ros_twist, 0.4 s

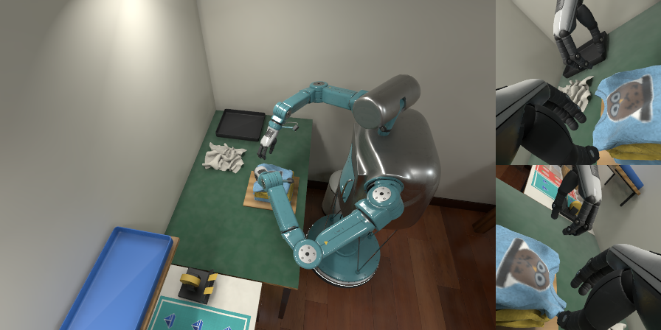R 507 -97 179, 5 9 -99, 54 84 10, 36, tips 15 22 124, 21 72 125, 4 72 125. L 506 73 177, 6 -9 -99, -54 83 -11, 36, tips 15 -22 124, 21 -72 125, 4 -72 126. Base. Camera 389 764 1195, 15 -60 -78, -98 -18 -5

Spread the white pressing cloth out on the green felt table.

right_twist: {linear: {x: 0.070, y: -0.030, z: -0.008}, angular: {x: 0.00, y: 0.00, z: -0.42}}
right_gripper: {position: 0.029}
right_thumb: {thumb_x: 0.000, thumb_y: 0.014, thumb_z: 0.000}
right_index: {index_x: 0.000, index_y: -0.002, index_z: 0.000}
right_middle: {middle_x: 0.000, middle_y: -0.005, middle_z: 0.000}
left_twist: {linear: {x: 0.060, y: -0.028, z: -0.004}, angular: {x: 0.02, y: 0.02, z: 0.48}}
left_gripper: {position: 0.029}
left_thumb: {thumb_x: 0.002, thumb_y: -0.013, thumb_z: -0.003}
left_index: {index_x: 0.000, index_y: 0.008, index_z: -0.003}
left_middle: {middle_x: 0.000, middle_y: 0.007, middle_z: -0.002}
cmd_vel: {linear: {x: 0.000, y: 0.000}, angular: {z: 0.000}}
